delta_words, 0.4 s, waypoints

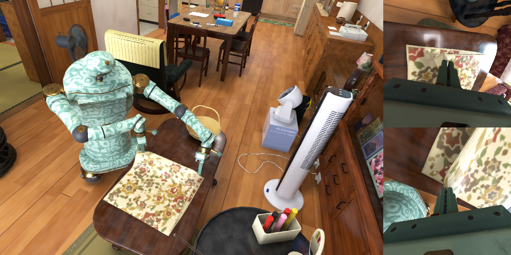R -213 1005 1019, 8 100 -3, 32 -6 -95, 3. L 135 1006 869, -12 88 -46, -41 -46 -79, 3. Camera 1598, 5 62 78, 100 -9 0

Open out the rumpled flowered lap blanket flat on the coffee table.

R right 9 down 44 away 23 ccw 1 close 3 L right 12 down 42 away 24 tipaway 0 close 3
